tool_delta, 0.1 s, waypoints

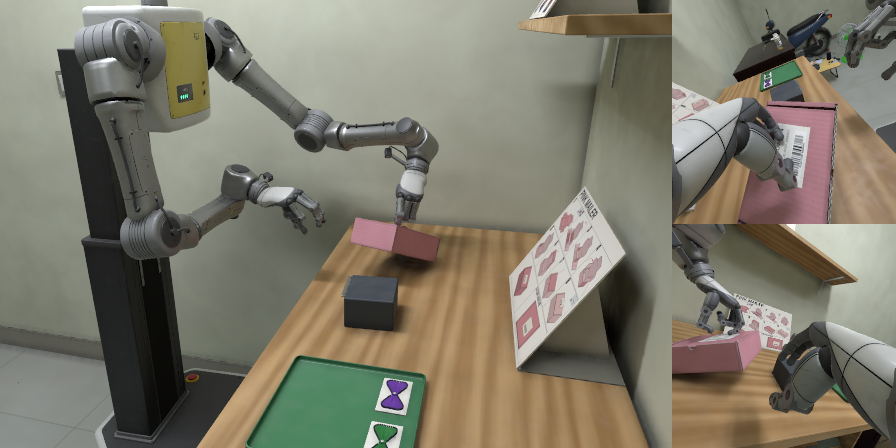R -68 478 1290, 61 79 -10, 60 -54 -60, 53, tips 13 16 134, 26 85 135, 7 86 135, -11 43 71. L 159 497 1345, -25 97 -3, 10 5 99, 18, tips 16 -27 122, 17 -76 123, 7 -47 80, -11 -43 71. Base. Camera 1430, 0 35 94, 100 1 0

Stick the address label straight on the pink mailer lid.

R500500500500500500499t500500500i500500500m500500500r500500500 L499523475500500500507t499504500i498495500m500500499r500500500 B501500500
